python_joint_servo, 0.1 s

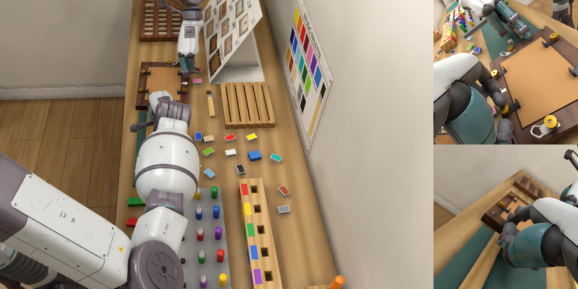R joints 47 28 -76 103 59 -39 -17, 463 167 11, 2 23 -97, 15 96 23, 0, tips 44 96 117, 41 137 149, 7 50 80. L joints 73 54 -92 74 -56 67 76, 608 356 27, 0 -2 -100, 30 95 -2, 10, tips 24 -38 133, 26 -83 136, 9 -54 93. Torso joints 564. Base. Camera 286 -733 988, 24 60 -76, 94 -34 4
right.servo_j([0.828, 0.486, -1.330, 1.800, 1.028, -0.677, -0.303])
right.gripper.move(0.000)
right.move_thumb(0.044, 0.096, 0.117)
right.move_index(0.041, 0.137, 0.149)
right.move_middle(0.007, 0.050, 0.080)
left.servo_j([1.266, 0.950, -1.609, 1.291, -0.983, 1.173, 1.327])
left.gripper.move(0.010)
left.move_thumb(0.024, -0.038, 0.133)
left.move_index(0.026, -0.083, 0.136)
left.move_middle(0.009, -0.054, 0.093)
torso.move(0.564)
base.move(0.000, 0.000, 0.000)

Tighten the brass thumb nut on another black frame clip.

right.servo_j([0.841, 0.461, -1.348, 1.780, 0.963, -0.756, -0.256])
right.move_thumb(0.045, 0.096, 0.118)
right.move_index(0.037, 0.111, 0.156)
left.servo_j([1.264, 0.966, -1.608, 1.304, -0.986, 1.171, 1.321])
left.gripper.move(0.008)
left.move_index(0.027, -0.078, 0.135)
torso.move(0.562)
